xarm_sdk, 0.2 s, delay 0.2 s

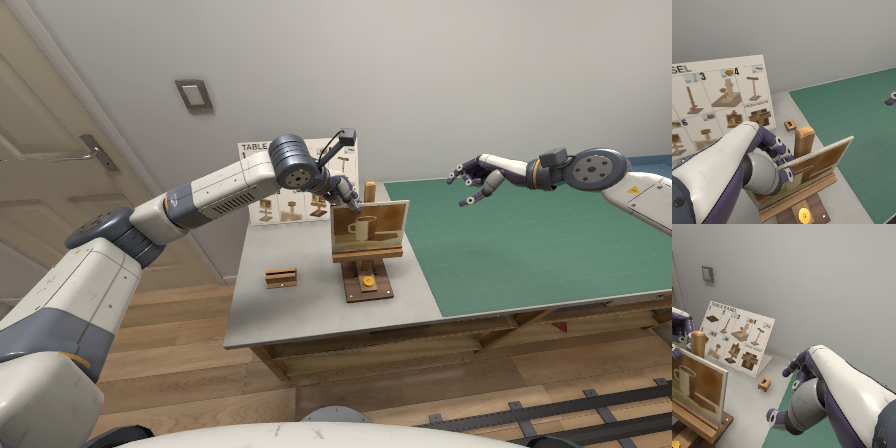R 575 -288 290, 10 54 -84, 94 22 25, 33, tips 15 13 124, 15 80 126, 6 43 74, -10 40 66, -21 39 60. L 549 -40 256, -15 -60 -79, -98 -3 21, 1, tips 15 -37 124, 24 -54 125, 6 -52 125, -10 -43 56, -22 -41 51. Base. Camera 130 1 630, 69 1 -72, 2 -100 0
right.set_servo_cartesian([574.8, -288.0, 290.1, 163.3, -28.9, 111.6])
right.set_gripper_position(296)
right.move_thumb(14.7, 13.3, 124.3)
right.move_index(14.7, 80.2, 125.6)
right.move_middle(6.0, 43.3, 74.2)
right.move_ring(-9.6, 39.8, 66.0)
right.move_little(-21.1, 38.7, 59.6)
left.set_servo_cartesian([548.7, -40.4, 256.0, 165.2, -35.2, -79.5])
left.set_gripper_position(6)
left.move_thumb(15.4, -37.4, 124.3)
left.move_index(23.6, -53.8, 125.4)
left.move_middle(6.0, -52.3, 125.0)
left.move_ring(-10.1, -43.3, 55.6)
left.move_little(-21.9, -41.3, 51.2)
base.move(0.0, 0.0, 0.0)

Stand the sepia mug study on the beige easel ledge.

right.set_servo_cartesian([574.8, -287.9, 290.1, 163.3, -28.9, 111.6])
right.set_gripper_position(295)
right.move_thumb(14.8, 13.5, 124.3)
right.move_index(14.7, 80.8, 125.3)
right.move_middle(6.0, 43.3, 74.3)
right.move_ring(-9.7, 39.8, 65.9)
right.move_little(-20.9, 39.2, 59.3)
left.set_servo_cartesian([548.5, -40.8, 255.3, 165.2, -35.3, -79.5])
left.set_gripper_position(30)
left.move_thumb(15.4, -35.1, 124.3)
left.move_index(23.4, -55.9, 125.4)
left.move_middle(6.1, -54.4, 124.9)
left.move_ring(-10.3, -43.6, 55.4)
left.move_little(-21.2, -40.4, 52.1)
